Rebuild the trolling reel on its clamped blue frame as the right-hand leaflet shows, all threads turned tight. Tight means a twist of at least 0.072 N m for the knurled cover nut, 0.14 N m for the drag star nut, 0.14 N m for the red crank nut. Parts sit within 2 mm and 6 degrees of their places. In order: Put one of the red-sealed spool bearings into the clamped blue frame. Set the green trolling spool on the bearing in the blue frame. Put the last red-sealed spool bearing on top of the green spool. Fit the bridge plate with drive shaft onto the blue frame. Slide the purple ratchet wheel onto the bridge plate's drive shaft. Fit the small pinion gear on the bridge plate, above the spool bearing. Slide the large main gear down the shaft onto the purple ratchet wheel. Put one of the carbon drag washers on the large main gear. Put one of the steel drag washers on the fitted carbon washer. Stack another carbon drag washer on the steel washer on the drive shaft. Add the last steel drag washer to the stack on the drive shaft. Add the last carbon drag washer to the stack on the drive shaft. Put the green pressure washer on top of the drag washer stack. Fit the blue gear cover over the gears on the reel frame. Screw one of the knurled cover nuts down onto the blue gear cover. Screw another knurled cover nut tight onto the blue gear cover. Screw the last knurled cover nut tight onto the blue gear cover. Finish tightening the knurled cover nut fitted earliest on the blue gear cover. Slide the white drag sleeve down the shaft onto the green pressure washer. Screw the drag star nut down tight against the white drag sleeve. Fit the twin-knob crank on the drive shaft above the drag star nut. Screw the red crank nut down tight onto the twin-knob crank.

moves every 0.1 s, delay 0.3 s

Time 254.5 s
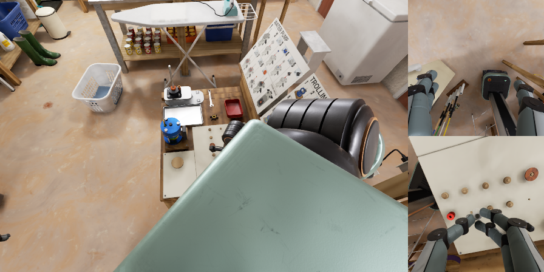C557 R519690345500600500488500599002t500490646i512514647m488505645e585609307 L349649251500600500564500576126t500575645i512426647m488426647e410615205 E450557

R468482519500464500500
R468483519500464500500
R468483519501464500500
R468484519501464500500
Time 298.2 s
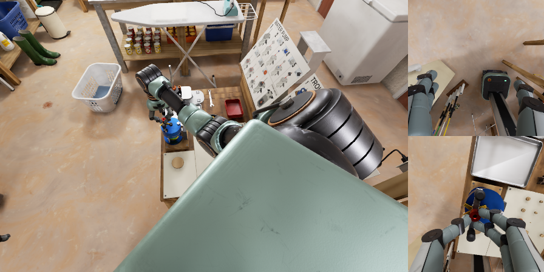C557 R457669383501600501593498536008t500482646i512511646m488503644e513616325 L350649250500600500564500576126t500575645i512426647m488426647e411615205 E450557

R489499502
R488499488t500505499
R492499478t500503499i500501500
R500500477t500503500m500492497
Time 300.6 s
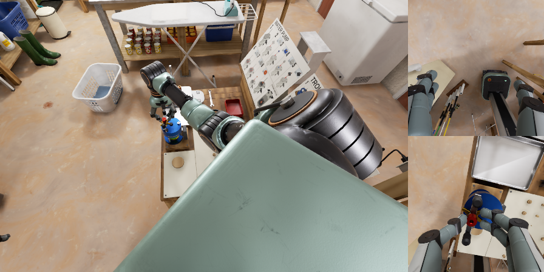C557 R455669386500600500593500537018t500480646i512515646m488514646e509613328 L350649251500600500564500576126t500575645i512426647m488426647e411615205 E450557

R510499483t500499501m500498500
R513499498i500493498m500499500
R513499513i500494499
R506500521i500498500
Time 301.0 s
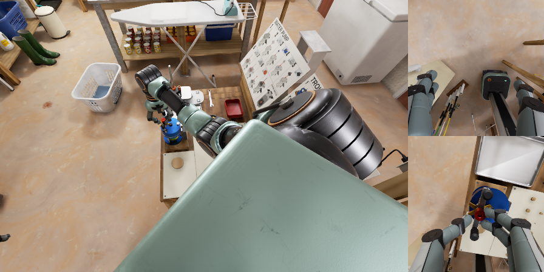C557 R454669379500600500593500537017t500484645i512521648m488516646e511617322 L350649250500600500564500576126t500575645i512426647m488426647e410615204 E450557

R499500522i500500501
R491498515i500501500
R489499503t500507497
R490499487t500507497
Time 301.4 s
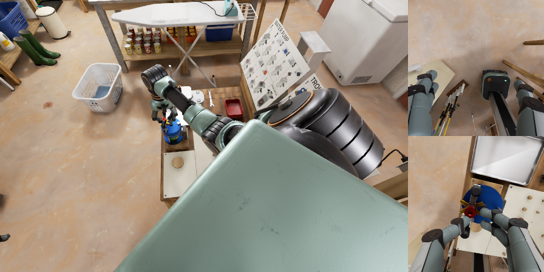C557 R457669384500600499593501538019t500478647i512515647m488515646e512615328 L350649251500600500564500576126t500575645i512426647m488426647e410615205 E450557

R496498478t500502499
R504498480m500498500
R511499488t500499501
R509499494i500494498
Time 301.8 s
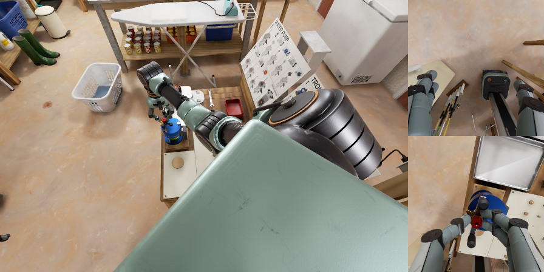C557 R453669383500600500593500537015t500484645i512516647m488518647e509615324 L350649250500600500564500576126t500575645i512426647m488426647e410615204 E450557

R505499498i500494499
Ri500498500
R501500500
hold
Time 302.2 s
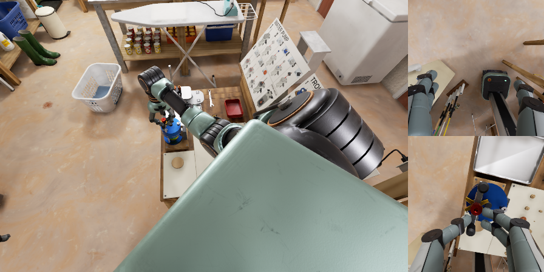C557 R456669380500600500593500537015t500483646i512516646m488515647e512617323 L350649251500600500564500576126t500575645i512426647m488426647e410615205 E450557

hold
R505498504i500501500
R508499510
R505499517
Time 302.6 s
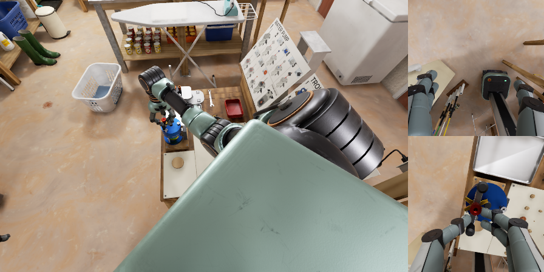C557 R456669380500600500593500537015t500483646i512515647m488515647e513617323 L350649250500600500564500576126t500575645i512426647m488426647e410615204 E450557

R498499519
R492499515
R488500504t500507498i500499500
R490500488t500507498
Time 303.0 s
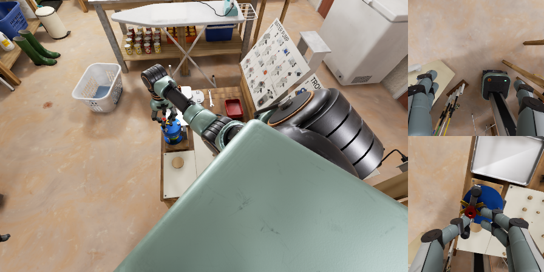C557 R457669384500600499593501538020t500478647i512516647m488515647e512615328 L350649251500600500564500576126t500575645i512426647m488426647e410615205 E450557

R496498477t500503499
R504498475t500500499
R510499483t500499500i500497499m500498499
R513499497i500493498
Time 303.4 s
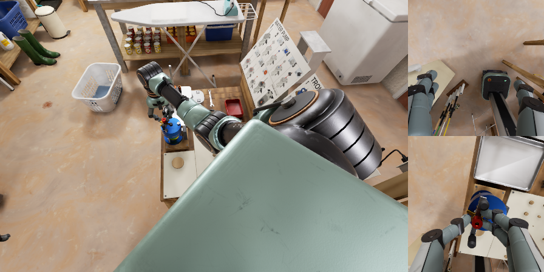C557 R453669383500600500593500537016t500484645i512516647m488518648e509615324 L350649250500600500564500576126t500575645i512426647m488426647e410615204 E450557

R513499513i500493498
R507500522i500498499
R499500522
R491499515i500501500
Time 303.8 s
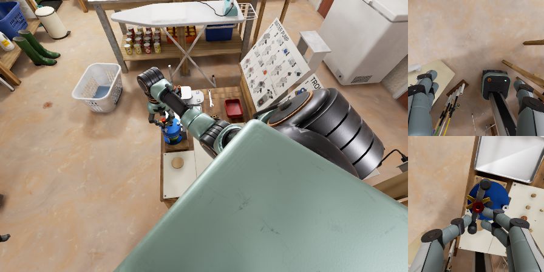C557 R457669380500600501593500537015t500483645i512516647m488515646e513617325 L350649251500600500564500576126t500575645i512426647m488426647e410615205 E450557

R488499503t500507498
R490499486t500507498
R496498476t500502499
R503499476
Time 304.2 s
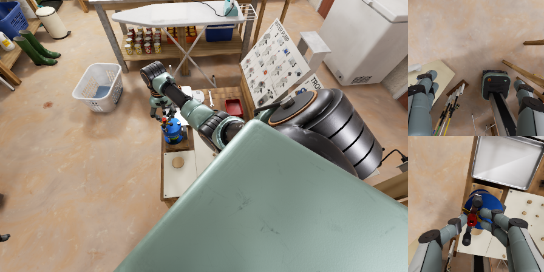C557 R454669386500600500593500537016t500482646i512515646m488515646e509613328 L350649251500600500564500576126t500575645i512426647m488426647e411615205 E450557

R510499483t500499501
R513499498i500493498
R513499513i500493498
R507500522i500498500
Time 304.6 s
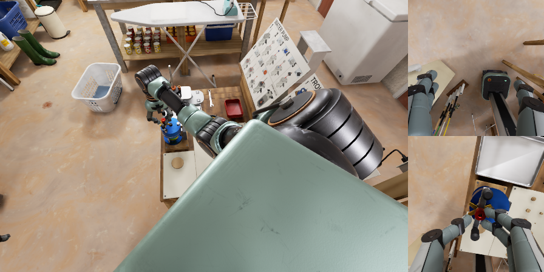C557 R454669379500600500593500537018t500484645i512522648m488516646e511617322 L350649250500600500564500576126t500575645i512426647m488426647e410615204 E450557

R499500521
R491498515
R488499502t500508497i500501500
R490499487t500508497
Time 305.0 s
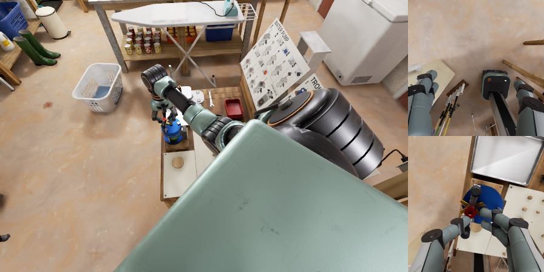C557 R457669384500600499593501538020t500478647i512515646m488516646e512615328 L350649251500600500564500576126t500575645i512426647m488426647e410615205 E450557

R496499477t500503499
R503499477t500499500
R510499483
R513499497i500492498
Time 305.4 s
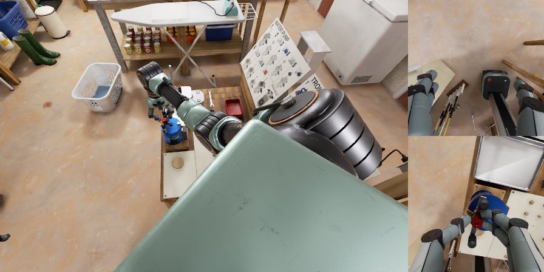C557 R453669383500600500593500537015t500485645i512516647m488518647e509615324 L350649250500600500564500576126t500575645i512426647m488426647e410615204 E450557

R513499513i500493498
R507499522i500498499
R499499522i500500501
R492499515i500501501
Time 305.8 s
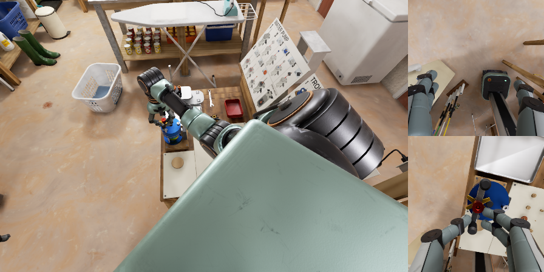C557 R457669380500600501593500537016t500483645i512516647m488516646e513617325 L350649251500600500564500576126t500575645i512426647m488426647e410615205 E450557

R488500503t500508498
R490499486t500508499
R496498477t500503500
R505498480t500500501
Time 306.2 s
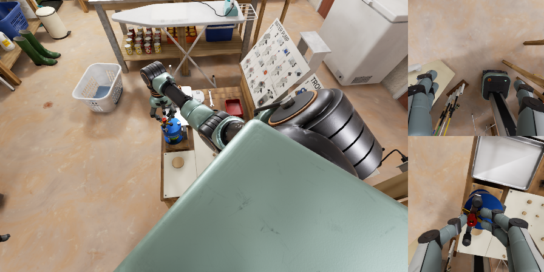C557 R455669386500600500593500537019t500480646i512516647m488516646e509613328 L350649251500600500564500576126t500575645i512426647m488426647e411615205 E450557

R511499488t500498500i500497499
R509499495i500493498
Ri500494498
Ri500498499
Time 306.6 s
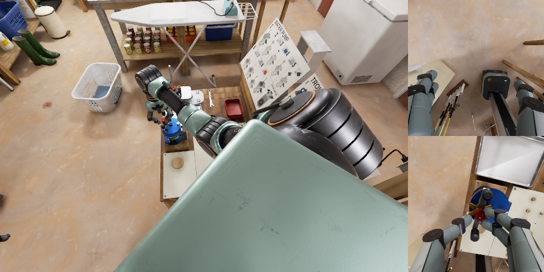C557 R454669380500600500593500537017t500484646i512521648m488516646e511617323 L350649250500600500564500576126t500575645i512426647m488426647e410615204 E450557

hold
R502499500
R505499504i500499500
R508499509i500500501
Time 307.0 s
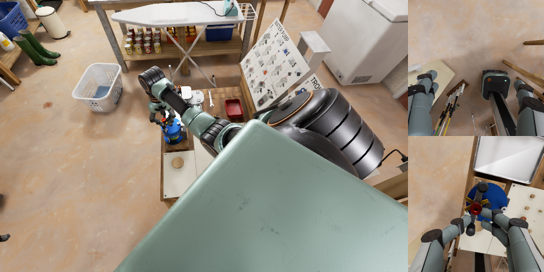C557 R456669380500600500593500537015t500483645i512516646m488516646e512617323 L350649250500600500564500576126t500575645i512426647m488426647e410615205 E450557

R505499516i500501500
R498499519
R491499515t500504499
R488500503t500508498
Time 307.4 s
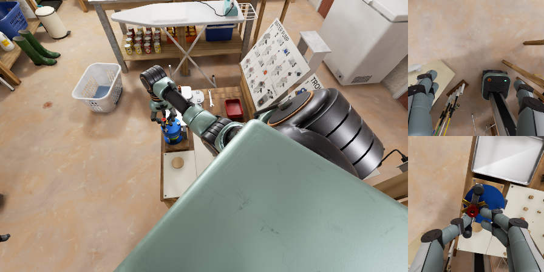C557 R458669382500600500593500537017t500481646i512515647m488516646e513616326 L350649251500600500564500576126t500575645i512426647m488426647e410615205 E450557

R490500487t500507498
R496498477t500502500
R504498476
R511498483t500499501i500497500
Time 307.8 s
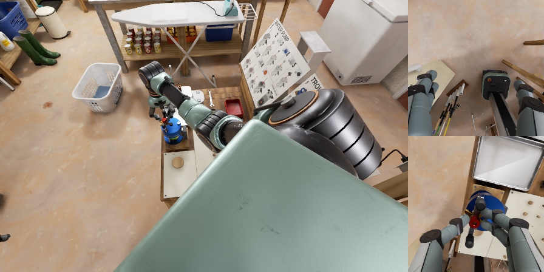C557 R453669384500600500593500537016t500484645i512516646m488518647e509614326 L350649250500600500564500576126t500575645i512426647m488426647e411615204 E450557

R513499497t500499500i500492498
R513499513
R507500521i500498499
R499500521
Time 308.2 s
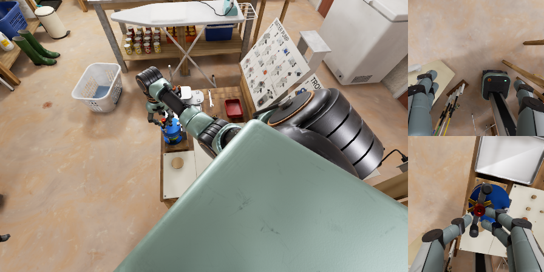C557 R455669379500600500593500537016t500484646i512519647m488516646e513618323 L350649250500600500564500576126t500575645i512426647m488426647e410615205 E450557

R491499515
R488500503t500508498
R490499487t500507498
R495498477t500502499
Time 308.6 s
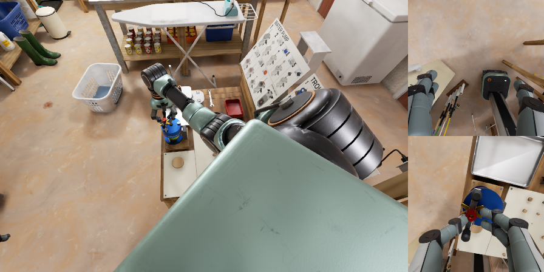C557 R456669386500600500593500537021t500477647i512515646m488516646e510613329 L350649251500600500564500576126t500575645i512426647m488426647e410615205 E450557

R503498476
R510499482t500499501
R513500497
R513499513i500493499
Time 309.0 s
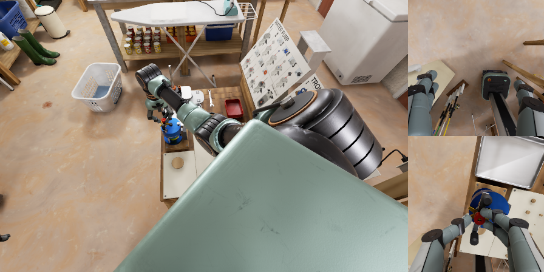C557 R453669380500600501593500537018t500484645i512522648m488516647e510616323 L350649250500600500564500576126t500575645i512426647m488426647e410615204 E450557

R507500522i500498500
R498500522
R491498515t500503499i500501500
R489499502t500507497
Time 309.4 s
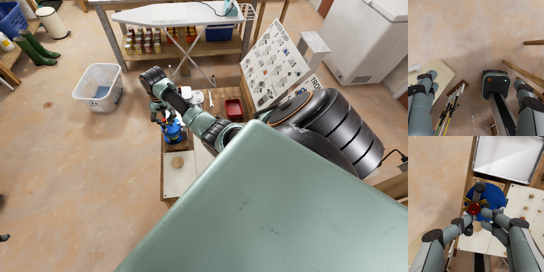C557 R458669382500600500593500537016t500482646i512515646m488516646e513616326 L350649251500600500564500576126t500575645i512426647m488426647e410615205 E450557

R491499486t500507497
R496499476t500502499
R503498477
R510499483t500499501
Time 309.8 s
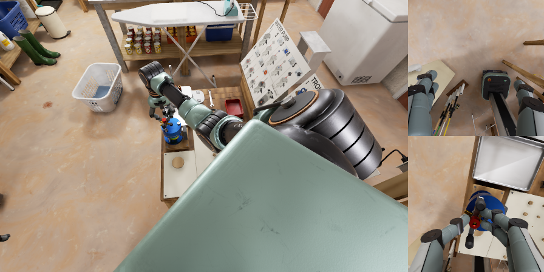C557 R454669385500600500593500537016t500483645i512515646m488517647e509614326 L350649250500600500564500576126t500575645i512426647m488426647e411615204 E450557

R513499498t500499501i500492498
R513499513i500493498
R506500522i500498500
R498500521
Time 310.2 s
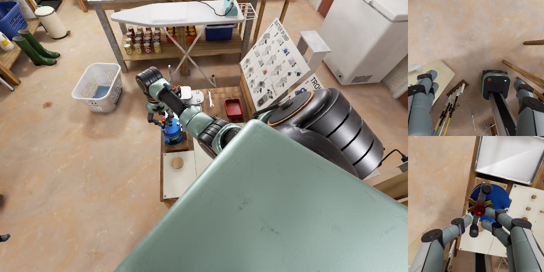C557 R455669378500600500593500537016t500484645i512518647m488516646e513618323 L350649250500600500564500576126t500575645i512426647m488426647e410615205 E450557

R491498515i500501500
R489499502t500507498i500501500
R490499486t500507498
R496499477t500502499
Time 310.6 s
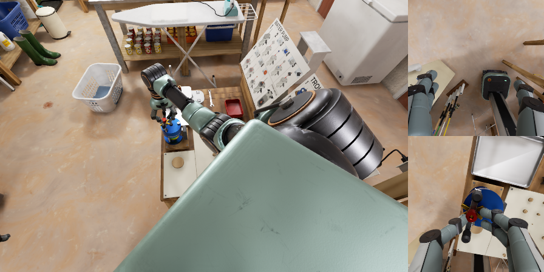C557 R456669386500600500593500537021t500477647i512515647m488516646e510613329 L350649251500600500564500576126t500575645i512426647m488426647e410615205 E450557

R504498480
R511499488t500499500
R509499494i500493498
Ri500493498
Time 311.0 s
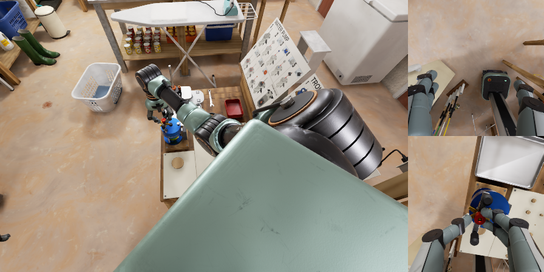C557 R453669381500600501593500537017t500484645i512521648m488516647e510616323 L350649250500600500564500576126t500575645i512426647m488426647e410615204 E450557

R501499500i500498499
Ri500499500
hold
hold
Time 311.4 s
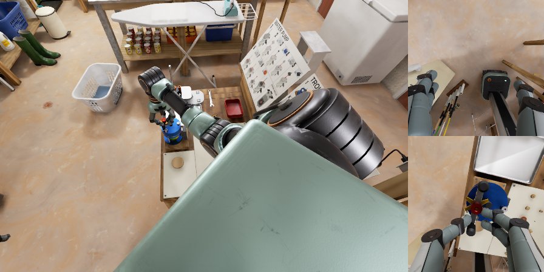C557 R456669380500600500593500537015t500484645i512516646m488516646e512617323 L350649251500600500564500577126t500575645i512426647m488426647e410615205 E450557

R506499505
R509499511
R505499517
R498499519
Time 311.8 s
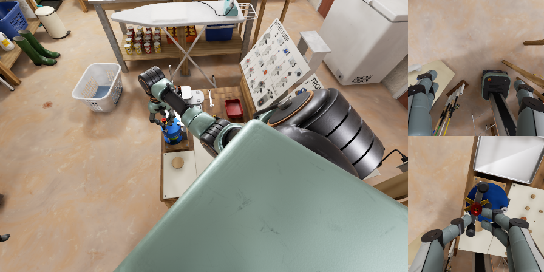C557 R456669380500600500593500537015t500484645i512516647m488516646e513617324 L350649251500600500564500576126t500575645i512426647m488426647e410615205 E450557

R492499515
R489500503t500507498
R490500487t500507498
R495499477t500502500
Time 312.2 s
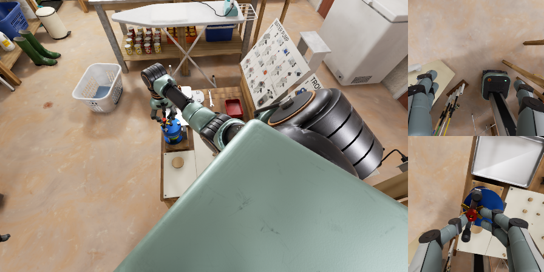C557 R456669387500600500593500537020t500478647i512515647m488516646e510613329 L350649251500600500564500577126t500575645i512426647m488426647e410615205 E450557

R503498476
R511498483
R513499497t500499500i500493498
R513499512i500493498
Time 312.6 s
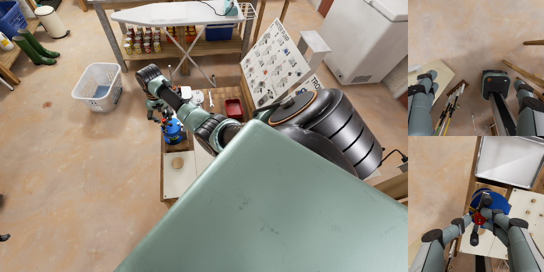C557 R453669380500600501593500537018t500484645i512522648m488516647e510616323 L350649250500600500564500576126t500575645i512426647m488426647e410615204 E450557

R507500521i500498499
R498500522
R491499515i500501500
R489499502t500508498
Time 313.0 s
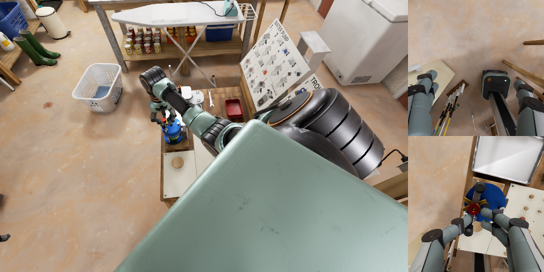C557 R458669382500600500593500537016t500482646i512515646m488516646e513616326 L350649251500600500564500577126t500575645i512426647m488426647e410615205 E450557

R490499486t500507498
R495498477t500503499
R503499477t500499500
R510499483
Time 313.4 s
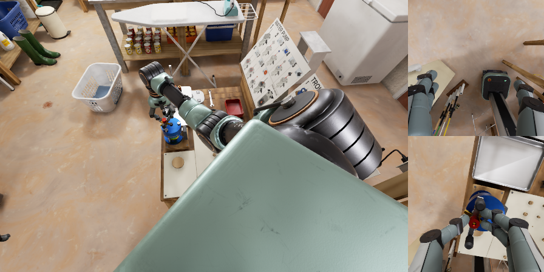C557 R454669385500600500593500537016t500483645i512515646m488516647e509614326 L350649250500600500564500576126t500575645i512426647m488426647e411615204 E450557

R513499497i500492499
R513499513i500493498
R507500522i500498499
R499500522i500501500
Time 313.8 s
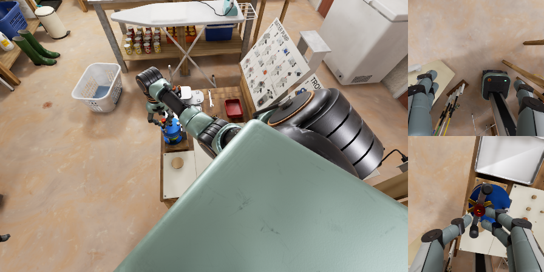C557 R455669378500600500593500537017t500483645i512519647m488516646e512618323 L350649250500600500564500576126t500575645i512426647m488426647e410615204 E450557

R491499515t500504499
R489499502t500508498
R490499486t500508498
R495498476t500502500
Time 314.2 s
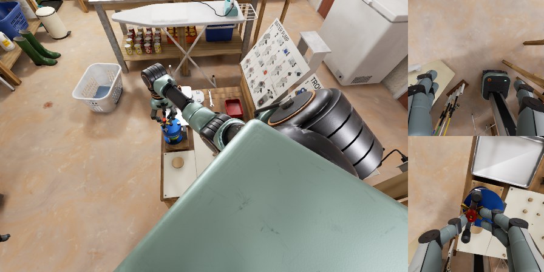C557 R456669386500600500593500537022t500477647i512515646m488516646e510613329 L350649251500600500564500576126t500575645i512426647m488426647e410615205 E450557

R503499476
R510499484t500498501i500496499
R513499498i500492498
R513499513t500499500i500493498
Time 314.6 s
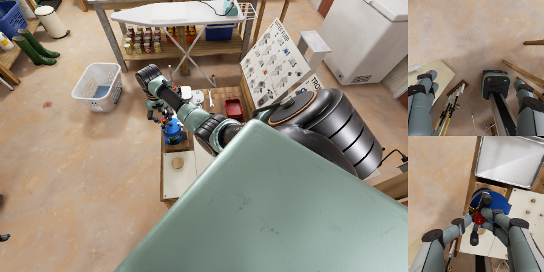C557 R453669380500600501593500537018t500484645i512523648m488516647e510616323 L350649250500600500564500576126t500575645i512426647m488426647e410615204 E450557

R507500522i500498500
R499500522
R491498515t500503499
R488499502t500508498i500501500
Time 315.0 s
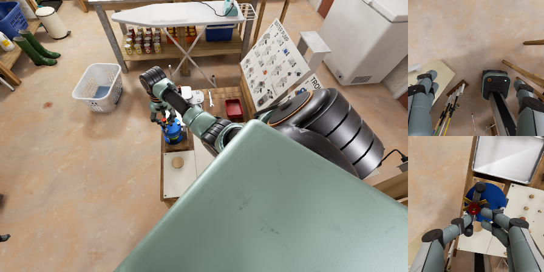C557 R458670382500600500593500537016t500482646i512515646m488516646e513616326 L350649251500600500564500577126t500575645i512426647m488426647e410615205 E450557

R490499487t500508498
R496499477t500502499
R505499480
R511499488t500499500i500497499
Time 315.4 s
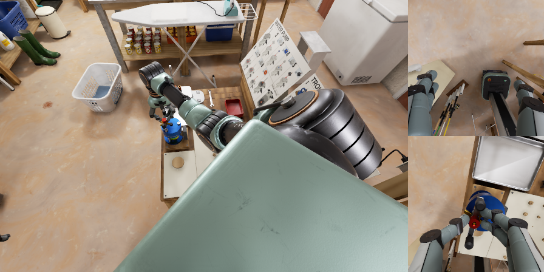C557 R454670385500600500593500537016t500483645i512515647m488517647e509614326 L350649250500600500564500576126t500575645i512426647m488426647e411615204 E450557

R509499494t500499501i500493498
Ri500494498
R501499500i500498500
Ri500499500
